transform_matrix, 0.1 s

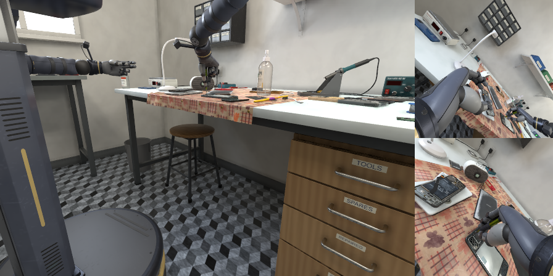R 553 -162 816, 14 4 -99, 96 23 14, 0, tips 15 39 124, 24 59 125, 6 50 124, -10 43 56, -22 42 51. L 470 229 905, 29 -96 0, -96 -29 0, 35, tips 15 -22 124, 24 -72 125, 6 -72 125, -10 -40 66, -22 -39 59. Base. Camera -283 -670 856, 82 49 -29, 52 -86 0
right matrix: -0.230 0.964 0.137 0.553 0.973 0.226 0.038 -0.162 0.006 0.142 -0.990 0.816; gripper: 0.000; thumb: 0.015 0.039 0.124; index: 0.024 0.059 0.125; middle: 0.006 0.050 0.124; ring: -0.010 0.043 0.056; little: -0.022 0.042 0.051
left matrix: -0.004 -0.956 0.292 0.470 -0.001 -0.292 -0.956 0.229 1.000 -0.004 0.000 0.905; gripper: 0.035; thumb: 0.015 -0.022 0.124; index: 0.024 -0.072 0.125; middle: 0.006 -0.072 0.125; ring: -0.010 -0.040 0.066; little: -0.022 -0.039 0.059
base: 0.000 0.000 0.000

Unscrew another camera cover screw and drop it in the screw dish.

right matrix: -0.366 0.923 0.121 0.552 0.931 0.361 0.056 -0.163 0.008 0.133 -0.991 0.807; thumb: 0.017 0.055 0.118; index: 0.021 0.047 0.121; middle: 0.006 0.051 0.124; ring: -0.011 0.043 0.056
left matrix: -0.002 -0.956 0.292 0.471 -0.001 -0.292 -0.956 0.229 1.000 -0.002 0.000 0.904; thumb: 0.016 -0.022 0.124; index: 0.024 -0.071 0.125; little: -0.021 -0.039 0.059
base: 0.000 0.000 0.001
